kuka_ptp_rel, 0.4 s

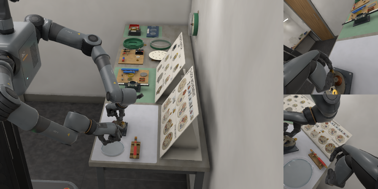R joints 75 86 -121 120 -32 -30 128, 520 -213 112, 29 9 -95, 91 29 31, 11, tips 17 27 107, 26 66 109, 6 43 75, -13 40 66. L joints 74 16 -86 68 95 -105 -154, 502 30 50, 0 0 -100, 74 -67 0, 0, tips 16 -35 107, 25 -57 109, 6 -45 63, -14 -42 57. Torso joints 761. Base. Camera 684 -1330 1092, -3 84 -55, 100 5 1

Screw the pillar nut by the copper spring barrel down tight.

R: PTP_REL {A1 -0.03, A2 0.06, A3 0.01, A4 0.02, A5 -0.08, A6 0.02, A7 0.04}
R: GRIP(11.1)
L: PTP_REL {A1 -1.82, A2 0.39, A3 4.46, A4 -3.84, A5 4.16, A6 1.12, A7 11.48}
L: GRIP(2.6)
L: SET_thumb({thumb_x -3.1, thumb_y 8.4, thumb_z 3.0})
L: SET_index({index_x 0.0, index_y -9.2, index_z 4.2})
L: SET_ring({ring_x 0.0, ring_y 1.7, ring_z 0.8})
